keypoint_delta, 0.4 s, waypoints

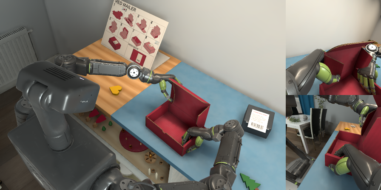R 183 1002 655, -46 84 -29, -69 -14 71, 3, tips 15 34 124, 20 53 125, 4 53 124, -13 51 122, -28 51 109. L 151 881 857, 53 65 -55, -83 25 -51, 35, tips 14 -14 125, 21 -65 126, 4 -64 125, -13 -63 122, -28 -68 109. Base. Camera 1893, 0 72 70, 100 0 0

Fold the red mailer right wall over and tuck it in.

R502512500492494498498496492t503530486i499483492m501494497r501494498l501499499 L504502504515495509484505490t502483497i500505498m500500499r500503500l500506500 B500500500
